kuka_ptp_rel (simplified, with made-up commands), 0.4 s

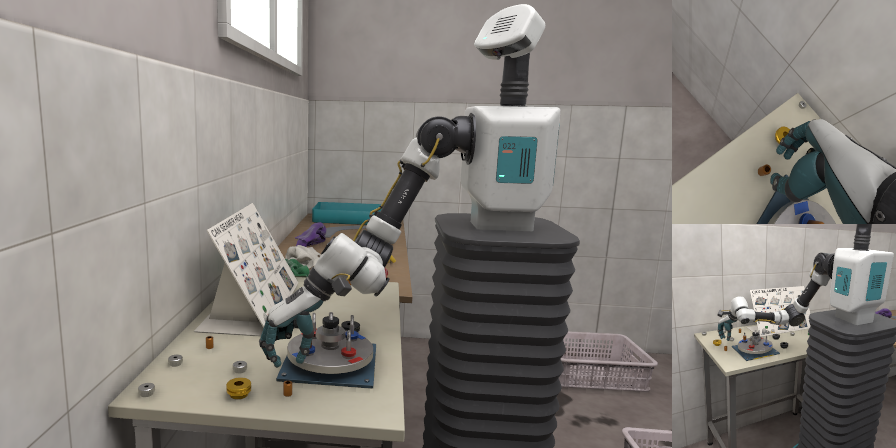R joints 5 28 98 -8 -93 74, 405 -482 929, 0 0 -100, 26 -97 -1, 28, tips 15 25 124, 24 68 125, 7 68 125, -10 41 66, -21 39 60. Torso joints 451. Base. Camera 1303 -315 1379, -98 -9 -20, -9 100 2

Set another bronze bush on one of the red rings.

PTP_REL {A1 -0.85, A2 -1.04, A3 -2.28, A4 -1.06, A5 2.96, A6 0.70}
